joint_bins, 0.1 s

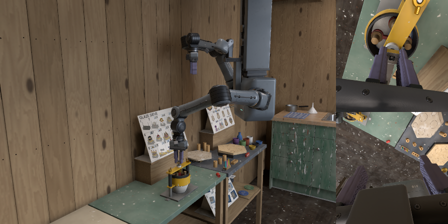R joints 157 -1 -141 69 79 104 -64, 392 5 693, 0 0 -100, 0 -100 0, 94. L joints 105 39 -123 95 -65 9 31, 514 260 194, 0 0 -100, 91 -41 0, 20. Torso joints 754. Base. Camera 632 1813 774, -4 -98 -18, -100 4 -2

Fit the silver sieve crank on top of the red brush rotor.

128 128 128 128 128 128 128 255 128 128 128 128 128 128 128 0 128 128 128 128
